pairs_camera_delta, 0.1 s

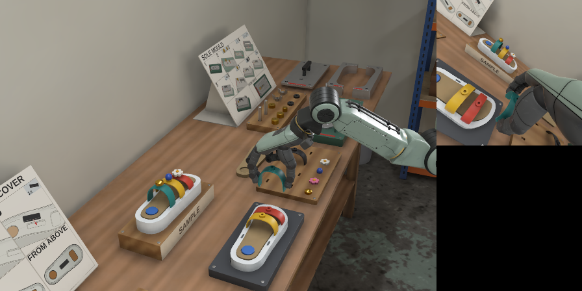R 145 89 1356, 4 87 50, -90 -18 40, 68, tips 19 13 149, 31 100 150, 8 100 149, -14 51 68. Base. Camera 879, -4 -87 -49

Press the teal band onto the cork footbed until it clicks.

position x=-18 y=+21 z=-44 rotation rx=-0.3 ry=-0.2 rz=+0.0 grip=-14 thumb thumb_x=+1 thumb_y=+17 thumb_z=-1 index index_x=-1 index_y=-9 index_z=+0 middle middle_x=+0 middle_y=-7 middle_z=-1 ring ring_x=+0 ring_y=+0 ring_z=+0 | base forward=+0 left=+0 turn_left=+0.0
